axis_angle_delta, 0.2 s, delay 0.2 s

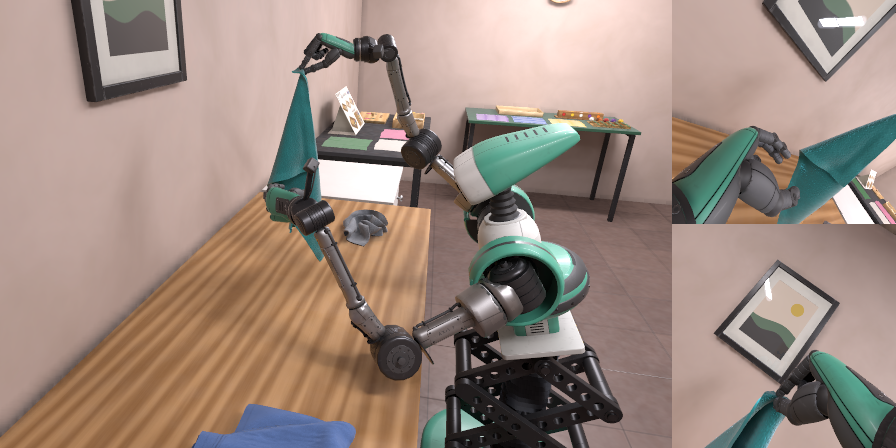R 653 -102 1413, 72 16 -67, 65 14 74, 0, tips 14 37 125, 17 51 126, 7 45 63, -10 43 56, -22 41 51. L 621 124 1146, 1 -98 -18, -100 -1 1, 40, tips 15 -19 124, 24 -74 125, 6 -75 125, -10 -40 67, -21 -39 60. Base. Camera 298 1209 1540, 18 -90 -39, -98 -21 3

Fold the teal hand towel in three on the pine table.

right position: 0.0 0.0 0.0; thumb: 0.2 2.0 -0.7; index: 0.3 -2.0 -0.9; middle: 0.0 0.0 0.0; ring: 0.0 0.0 0.0; little: 0.1 -0.1 0.1
left position: 0.0 0.0 0.0; gripper: 4.0; thumb: 0.0 0.0 0.0; index: 0.0 0.0 0.0; middle: 0.0 0.0 0.0; ring: 0.0 0.1 -0.1; little: 0.1 0.1 0.0
base: 0.0 0.0 0.0
